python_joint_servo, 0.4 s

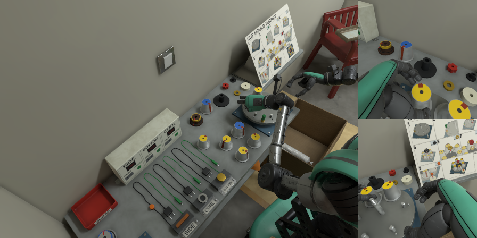R joints -16 65 2 127 46 -35 76, 448 -221 130, 25 66 -71, 94 -35 0, 55, tips 15 13 124, 23 82 125, 6 84 125, -10 40 66, -22 39 59. L joints 36 2 -53 88 -19 -82 120, 562 -49 89, 53 -42 -74, -61 -79 1, 55, tips 15 -12 124, 24 -81 125, 7 -82 125, -10 -41 63, -22 -39 57. Torso joints 323. Base. Camera 49 647 1000, 55 -30 -78, -58 -81 -10
right.servo_j([-0.286, 1.132, 0.028, 2.216, 0.807, -0.613, 1.321])
right.gripper.move(0.055)
right.move_thumb(0.015, 0.013, 0.124)
right.move_index(0.023, 0.082, 0.125)
right.move_middle(0.006, 0.084, 0.125)
right.move_ring(-0.010, 0.040, 0.066)
right.move_little(-0.022, 0.039, 0.059)
left.servo_j([0.631, 0.037, -0.930, 1.530, -0.340, -1.423, 2.090])
left.gripper.move(0.055)
left.move_thumb(0.015, -0.012, 0.124)
left.move_index(0.024, -0.081, 0.125)
left.move_middle(0.007, -0.082, 0.125)
left.move_ring(-0.010, -0.041, 0.063)
left.move_little(-0.022, -0.039, 0.057)
torso.move(0.323)
base.move(0.000, 0.000, 0.000)

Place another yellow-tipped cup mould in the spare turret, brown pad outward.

right.servo_j([-0.275, 1.124, 0.020, 2.226, 0.794, -0.628, 1.330])
right.gripper.move(0.058)
right.move_thumb(0.015, 0.010, 0.124)
right.move_index(0.023, 0.083, 0.125)
right.move_middle(0.006, 0.083, 0.125)
right.move_ring(-0.010, 0.040, 0.067)
right.move_little(-0.021, 0.039, 0.060)
left.servo_j([0.645, 0.036, -0.914, 1.567, -0.319, -1.460, 2.048])
left.move_middle(0.007, -0.081, 0.125)
left.move_ring(-0.010, -0.041, 0.066)
left.move_little(-0.021, -0.039, 0.059)
